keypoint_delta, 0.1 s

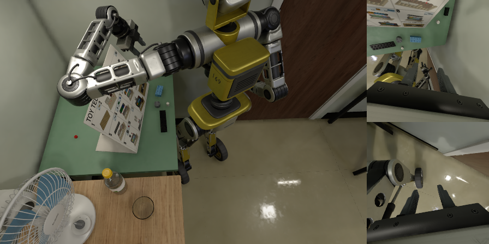R 366 1102 819, 0 100 0, 74 0 67, 48. L -159 628 736, 42 88 24, 15 -33 93, 48. Base. Camera 1677, 3 86 51, 100 -4 0

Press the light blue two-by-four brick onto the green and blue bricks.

R500500500 L511529515508501493492503497 B500500500
